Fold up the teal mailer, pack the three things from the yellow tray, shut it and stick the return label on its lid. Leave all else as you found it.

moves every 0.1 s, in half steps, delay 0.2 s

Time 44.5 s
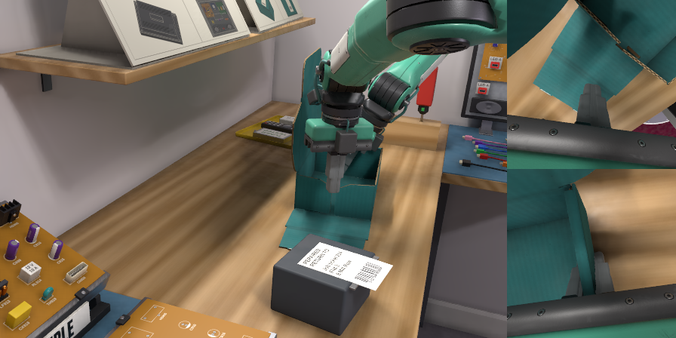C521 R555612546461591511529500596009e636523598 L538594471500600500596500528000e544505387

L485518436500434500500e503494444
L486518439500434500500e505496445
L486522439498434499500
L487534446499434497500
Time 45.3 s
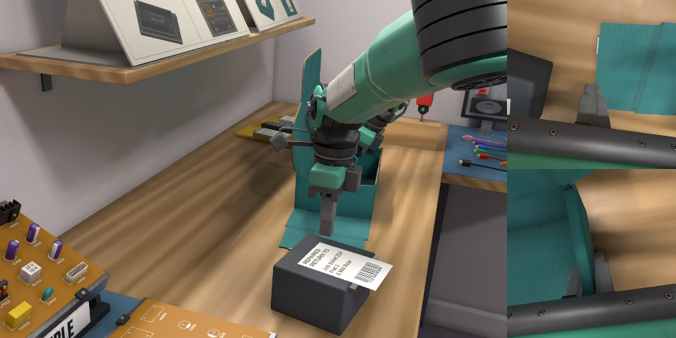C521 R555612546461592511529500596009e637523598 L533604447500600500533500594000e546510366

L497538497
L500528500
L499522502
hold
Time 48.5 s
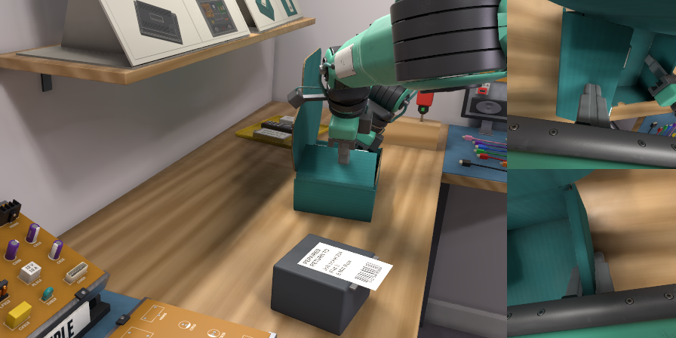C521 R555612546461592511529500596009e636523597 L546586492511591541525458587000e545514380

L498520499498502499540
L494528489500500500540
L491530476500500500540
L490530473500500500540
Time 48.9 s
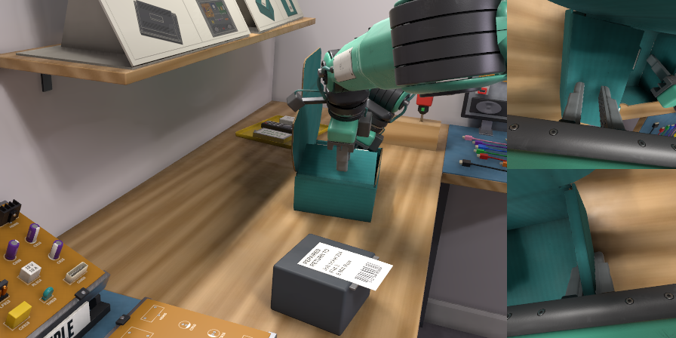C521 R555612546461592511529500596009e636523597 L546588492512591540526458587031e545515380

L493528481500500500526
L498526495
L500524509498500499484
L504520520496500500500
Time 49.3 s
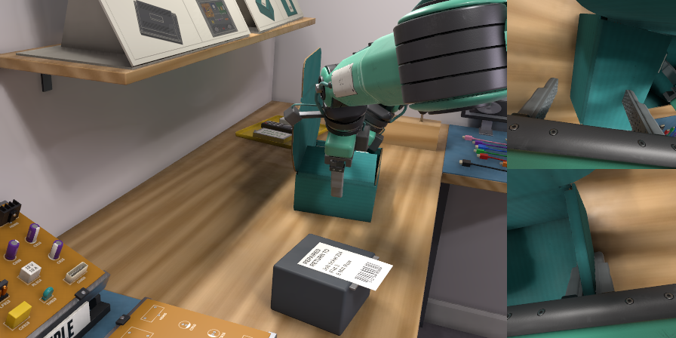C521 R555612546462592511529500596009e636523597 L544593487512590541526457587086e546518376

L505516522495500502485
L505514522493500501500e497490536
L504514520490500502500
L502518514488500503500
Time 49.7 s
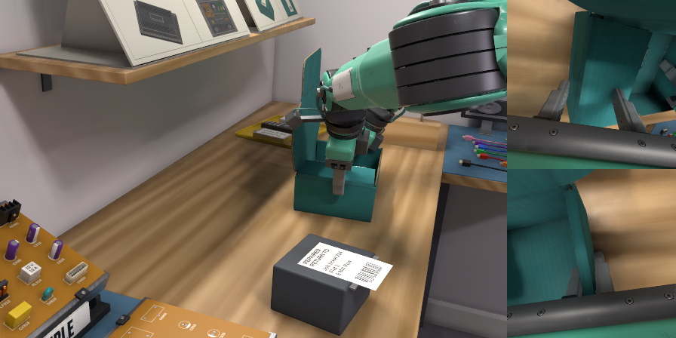C521 R555612546462592511529500596009e636523597 L545596491511591539526459588057e546520380

L499524506484502506500
L496528505482500511500
L493530506481500518494
L489534504482498525500
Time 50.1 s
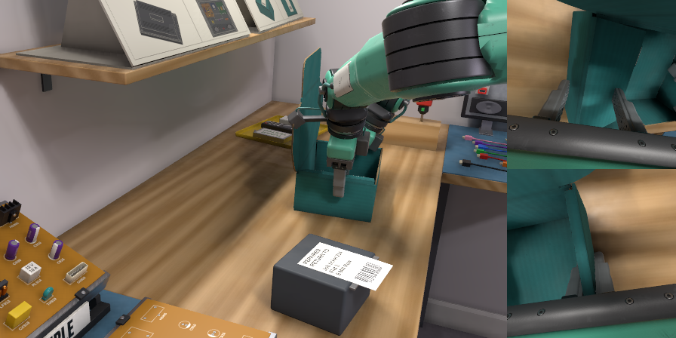C521 R555612546462592511529500596009e636523597 L546599493508595530528469591057e546518388

L485534500483498532491
L483530499486498535500
L480528500490496537490e504482544
L479524497491494538491e505486537
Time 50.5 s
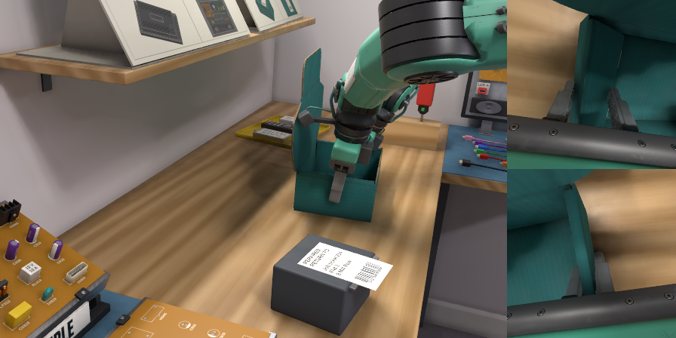C521 R555612546462592511529500596009e636523597 L544604494489598518530486594044e546516398

L481520498495496535490e506492536
L484516493497498525490
L486512487500498515480
L488510483
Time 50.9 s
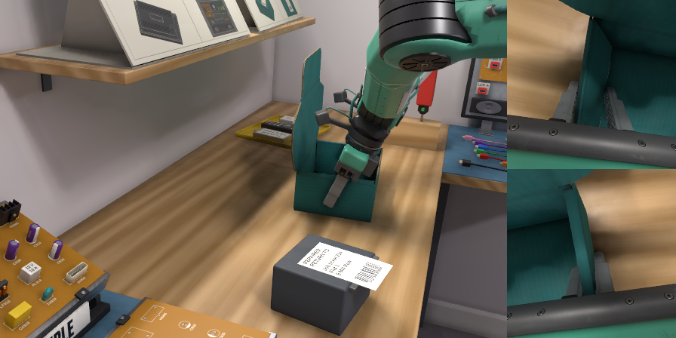C521 R555612546462592511529500596009e636523597 L541608494463592512529499596035e548513407

L489510482501500503500
L492506488
R497538501502500505500
L494504493498498499491
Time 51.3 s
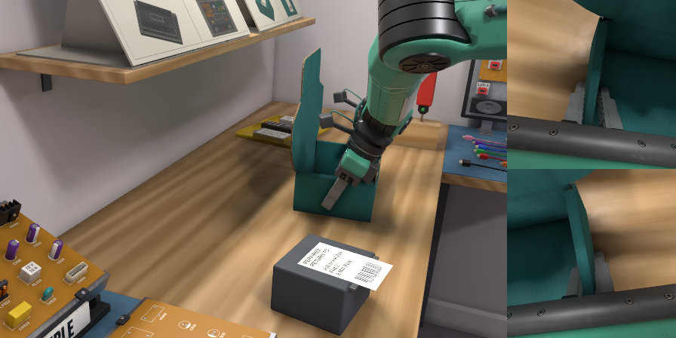C521 R555612545462592511529500596009e636524597 L539609491459590513529500596016e547514406

hold
hold
hold
L495508496
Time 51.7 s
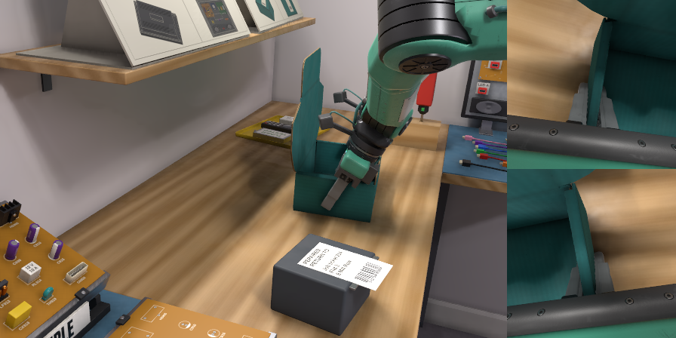C521 R555612545462592511529500596009e636523597 L539609491459590512528500596010e547514406

L495516496
L495526496
L497536497
L497542497
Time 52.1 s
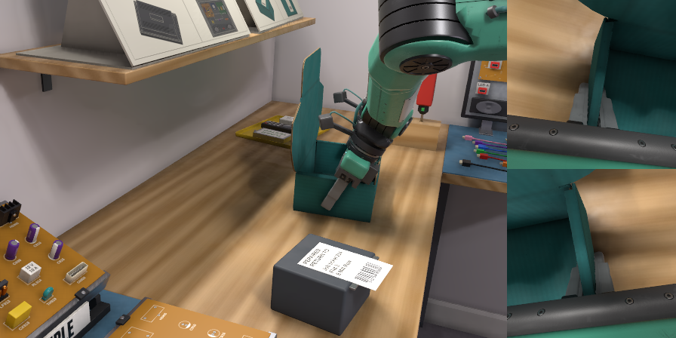C521 R555612545462592511529500596009e636523597 L539609491459590512528500596009e547514406

L497546497
L497548497501502498500e505520504
hold
hold
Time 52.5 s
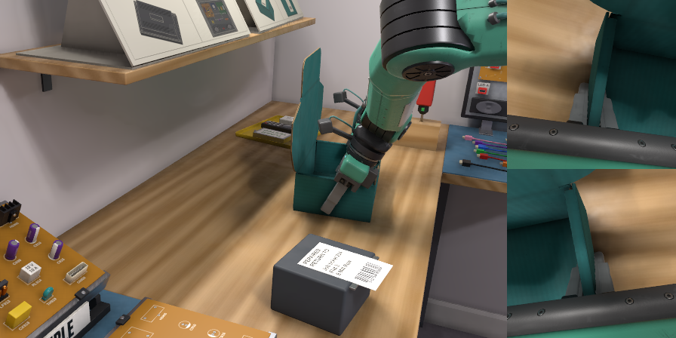C521 R555612545462592511529500596009e636523597 L539611491459591511528500596009e548516406

L495542498
hold
hold
L495522498
L494506499501502503517
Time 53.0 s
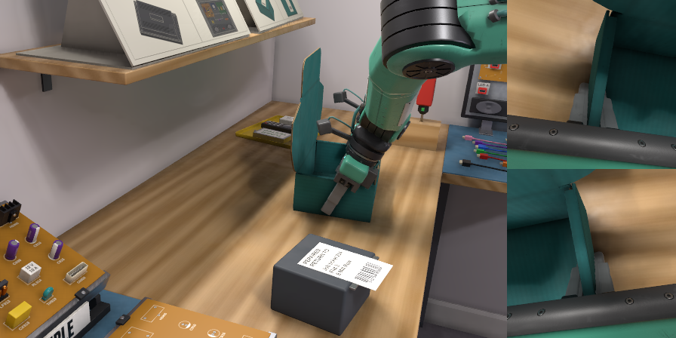C521 R555612545462592511529500596009e636523597 L539612490461591511528500596009e548515406

L494502499
hold
R497538501
L498500499
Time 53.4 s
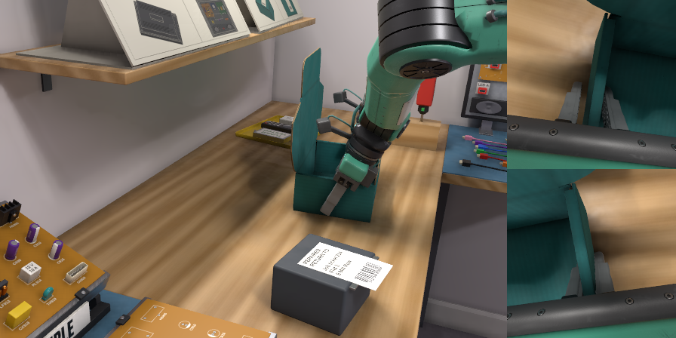C521 R555612545462592511529500596009e636523597 L539611490460591512529500596026e548515406

L500468500e495468498
L504430502
L503406499
L495406491503500499474e490434469
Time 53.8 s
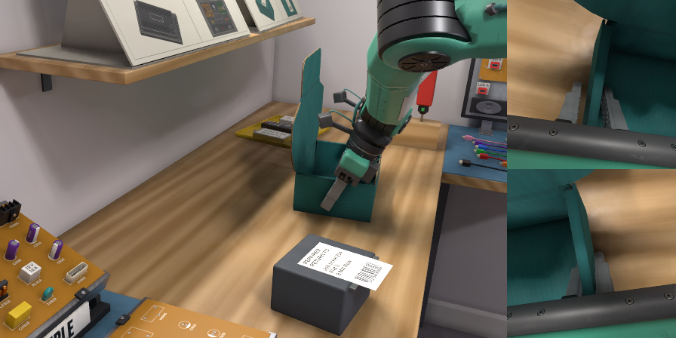C521 R555612545462592511529500596009e636523597 L539606491459591512529500596026e547513406

L477430474514506498500e488450431
L458456457527512495500e488472387
L447472447532516493500
L446472449535518492500
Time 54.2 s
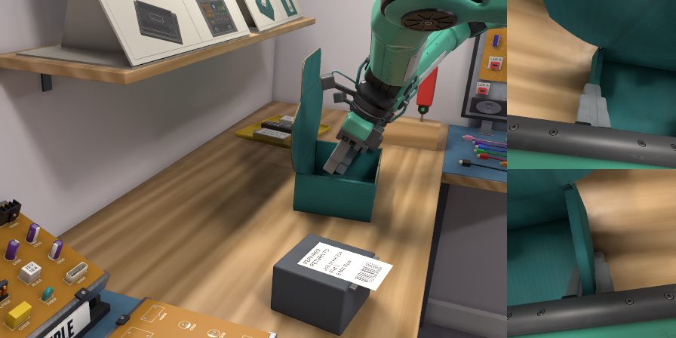C521 R555612545462592511529500596009e636524597 L537588487461590519532494595000e545501398

L444474459535518492500
L436474466534516493500e513496405
L429474483524512496500
L431478501512506497500
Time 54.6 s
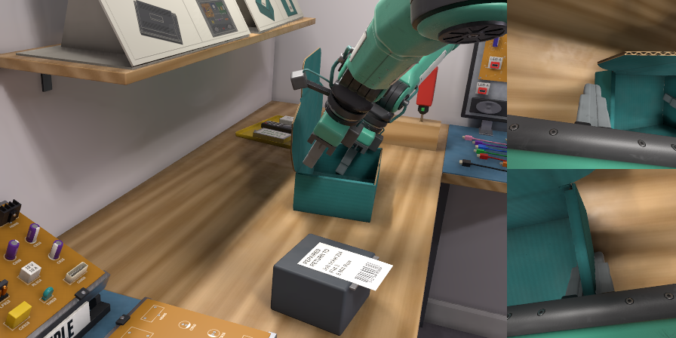C521 R555612545462592511529500596009e636523597 L525582477470584545542469585000e545500371

L456486535
L494496557
L546502548500500500500e494500532
L584502528e498502514
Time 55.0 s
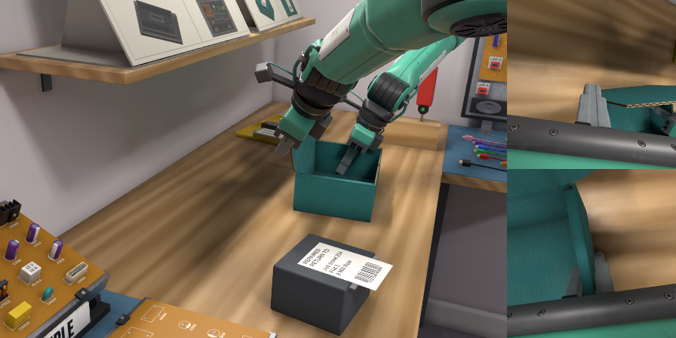C521 R555612545462592511529500596009e636523597 L514577480474580553545461581000e546498366

L597506533e496510518
L577508544499500502500e493514534
L555506554490496507500e492504565
L540504562483490512500e492496595
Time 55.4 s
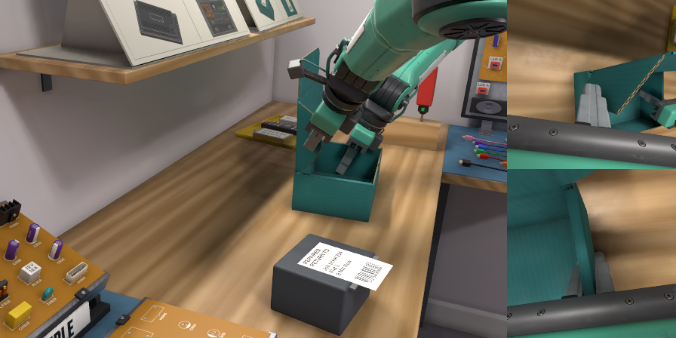C521 R555612546462592512530500595010e636523597 L529577486473580553545461581000e545499370

L520502571480486515500e498490611
L501504571480486515500e505488614
L477504564481488513500e510490603
L462504555484490510500e513492587
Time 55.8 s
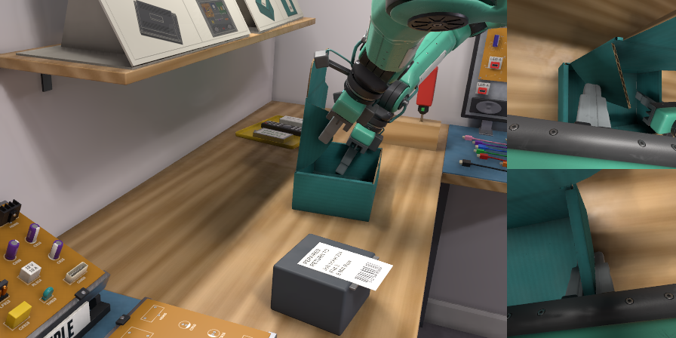C521 R555612546462592511530500595009e636523597 L536577499463583542541475587000e544499388

L451504539490494507500e510496555
L450504523e505500527
L466504507e501500503
L484504501502500501500e500500500
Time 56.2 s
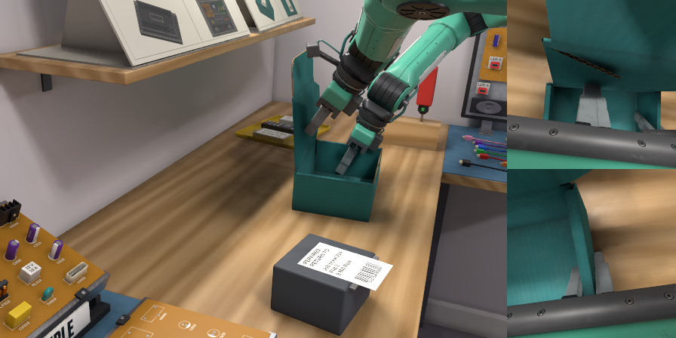C521 R555612546462592512530500595009e636523597 L528577510455584531537486592000e546498406

L496504500e500498500
hold
hold
L506504496
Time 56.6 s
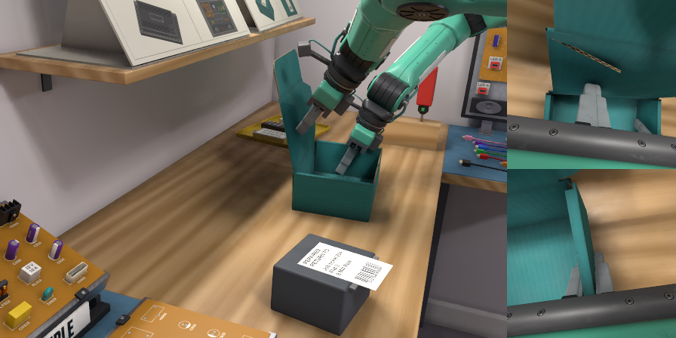C521 R555612546462592512530500595009e636523597 L525577510455584532537485592000e547499407

L540506479
L575508462e496490480
L581512449495498498500e496486476
Re498518495 L568518443490496493500e497490483
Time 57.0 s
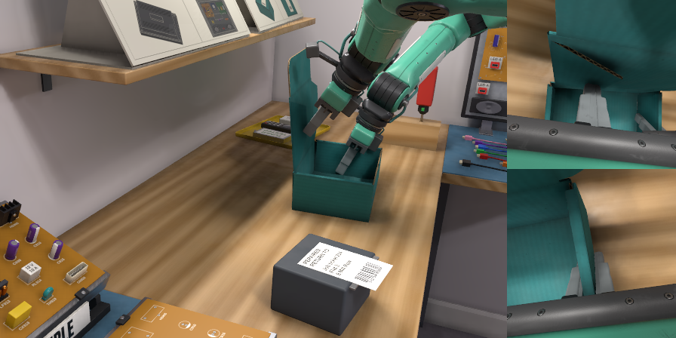C521 R555612546462592512530500595009e636523597 L531577508455583532537485592000e546498405

L555530442486494492500e498498486
L547538440486494492500e498504486
L541550444487494490500e497516488
L529556452489494491500e498518490
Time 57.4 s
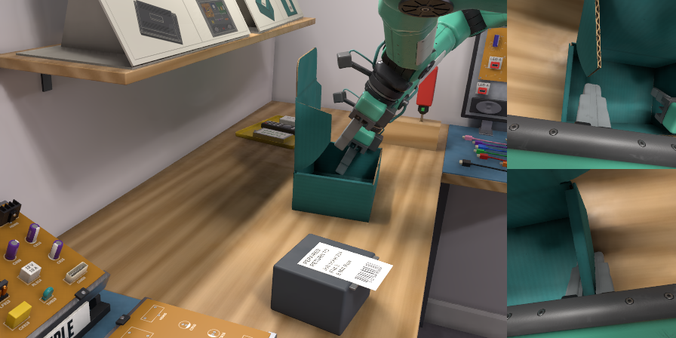C521 R555612546462592512530500595009e636523597 L545581496457587525534490594000e545497401

L514540469492496494500e500516496
L503516488e500504500
hold
hold
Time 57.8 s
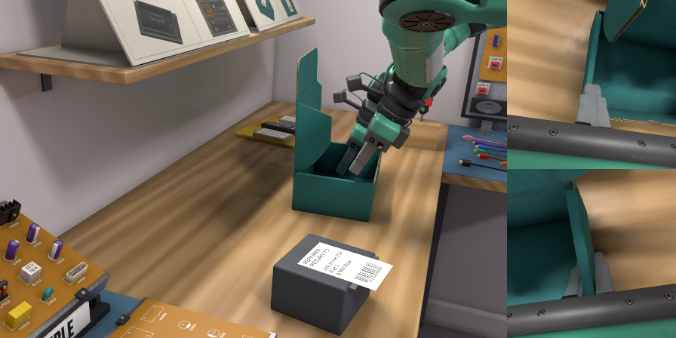C521 R555612546462592512530500595009e636523597 L550589488461590517531495595000e545501399

hold
hold
L498518499
R496534498 L498532499
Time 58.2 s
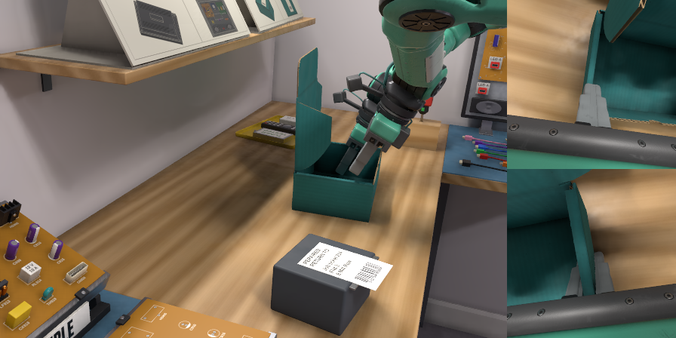C521 R555612546462592512530500595009e636524597 L550589488461590517531495595000e545501399

R496518498 L500538500
R496502498501500507516 L498532499
R496498498 L499530497
hold
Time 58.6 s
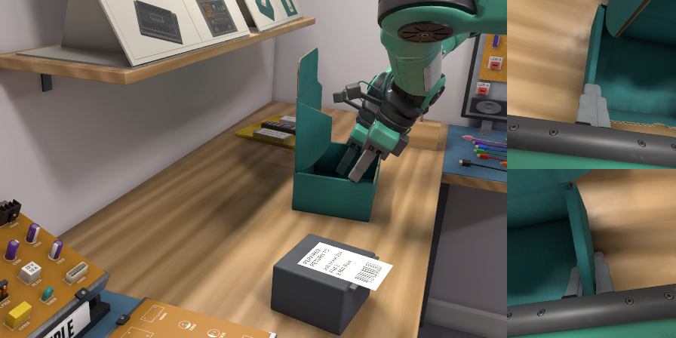C521 R555612546462592512530500595010e636524598 L550593488461590517531495595000e545504400

hold
R498498499
R502466501
R505428502
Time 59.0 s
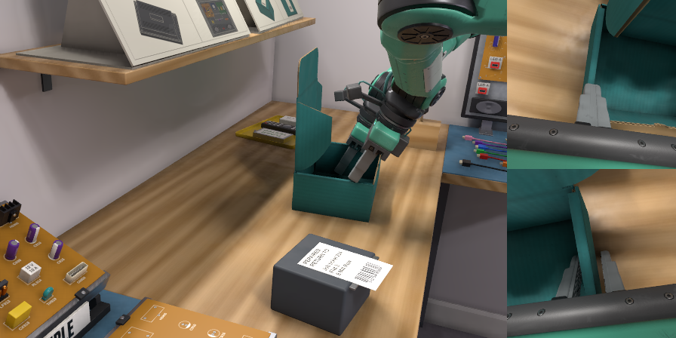C521 R554611545460591512530500596025e637524598 L550593488460590517531495595000e545504399

R506406505
R502404510497498501475e526448516
R497428531488492503500
R492458556476486509500
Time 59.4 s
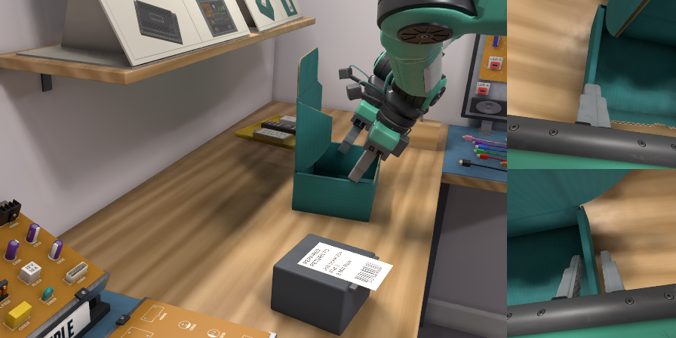C521 R555596546459590512529501596025e640518600 L550593488460590517531495595000e545504400

R490472570468484512500
R485472570466482513500
R475470564467482514500
R464470560470484513500
